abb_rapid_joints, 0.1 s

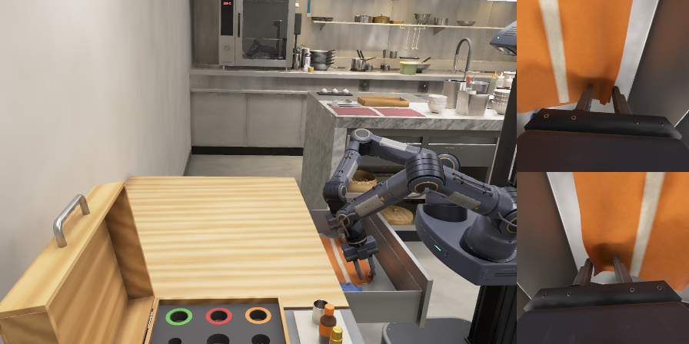R joints 28 72 48 92 -69 83 -38, 428 -167 689, -34 -11 -93, 94 0 -34, 38. L joints 0 65 20 88 -42 65 -45, 428 88 689, -34 11 -93, -94 0 34, 34. Torso joints 425. Base. Camera 913 1321 1485, -8 -94 -33, -100 7 3
T_ROB_R: MoveAbsJ [28.2,71.6,48.4,91.9,-68.9,83.0,-38.2], vmax, fine, tool0;
T_ROB_R: g_MoveTo 38.0;
T_ROB_L: MoveAbsJ [0.3,65.2,19.5,87.8,-41.9,65.1,-44.6], vmax, fine, tool0;
T_ROB_L: g_MoveTo 34.4;
Set_torso [425.2];
Set_base [0.0,0.0,0.0];

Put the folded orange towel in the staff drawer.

T_ROB_R: MoveAbsJ [28.3,71.4,48.4,92.3,-68.8,82.9,-38.0], vmax, fine, tool0;
T_ROB_R: g_MoveTo 38.2;
T_ROB_L: MoveAbsJ [0.3,64.9,19.6,88.2,-41.8,65.1,-44.4], vmax, fine, tool0;
Set_base [0.2,0.0,0.0];
